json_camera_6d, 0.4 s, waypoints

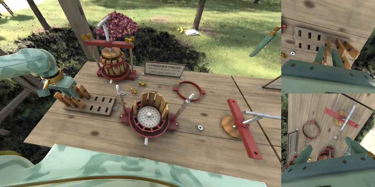R 441 -103 317, 0 59 81, 43 73 -53, 110. L -356 9 501, -1 59 81, -99 -12 8, 26. Base. Head 9 54. Camera 1368, 0 -59 -81
{"right": {"position": [0.441, -0.103, 0.317], "rotation": [0.902, -0.347, 0.258, 0.432, 0.729, -0.531], "gripper": 0.110}, "left": {"position": [-0.356, 0.009, 0.501], "rotation": [-0.147, 0.798, -0.585, -0.989, -0.123, 0.082], "gripper": 0.026}, "base": [0.000, 0.000, 0.000], "head": [0.152, 0.941]}

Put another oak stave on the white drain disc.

{"right": {"position": [0.441, -0.103, 0.317], "rotation": [0.902, -0.346, 0.259, 0.432, 0.729, -0.531], "gripper": 0.110}, "left": {"position": [-0.356, 0.028, 0.527], "rotation": [-0.142, 0.802, -0.580, -0.990, -0.116, 0.082], "gripper": 0.000}, "base": [0.000, 0.000, 0.000], "head": [0.149, 0.942]}
